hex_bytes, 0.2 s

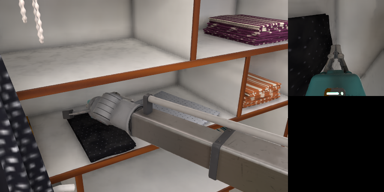R -185 388 778, -46 38 80, -20 -93 32, 0. Camera 1330, 0 41 91, 100 1 0

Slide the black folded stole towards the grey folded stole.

8098769A284D8377E1FFF
